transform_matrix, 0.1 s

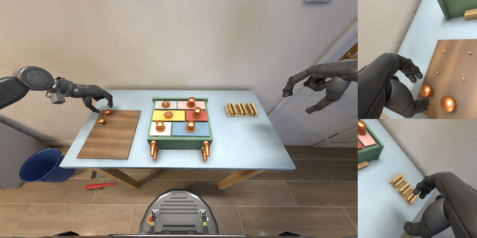R 380 -344 230, 0 0 -100, 94 33 0, 55, tips 15 12 125, 24 81 125, 6 82 125, -10 40 66, -22 39 59. L 506 345 63, 0 -1 -100, -71 71 -1, 38, tips 15 -20 124, 23 -74 126, 6 -74 125, -10 -41 66, -21 -39 59. Base. Head 0 46. Camera 132 0 469, 60 0 -80, 0 -100 0
right matrix: -0.331 0.944 -0.003 0.380 0.944 0.331 -0.003 -0.344 -0.002 -0.004 -1.000 0.230; gripper: 0.055; thumb: 0.015 0.012 0.125; index: 0.024 0.081 0.125; middle: 0.006 0.082 0.125; ring: -0.010 0.040 0.066; little: -0.022 0.039 0.059
left matrix: -0.706 -0.708 0.002 0.506 -0.708 0.706 -0.007 0.345 0.003 -0.006 -1.000 0.063; gripper: 0.038; thumb: 0.015 -0.020 0.124; index: 0.023 -0.074 0.126; middle: 0.006 -0.074 0.125; ring: -0.010 -0.041 0.066; little: -0.021 -0.039 0.059
base: 0.000 0.000 0.000
head: 0.001 0.800

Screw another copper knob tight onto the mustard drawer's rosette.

right matrix: -0.331 0.944 -0.003 0.380 0.944 0.331 -0.002 -0.344 -0.001 -0.004 -1.000 0.230; thumb: 0.015 0.011 0.125; little: -0.021 0.039 0.059
left matrix: -0.712 -0.702 0.002 0.508 -0.702 0.712 0.002 0.346 -0.002 0.000 -1.000 0.057; index: 0.023 -0.074 0.125; middle: 0.007 -0.074 0.125; little: -0.021 -0.040 0.059
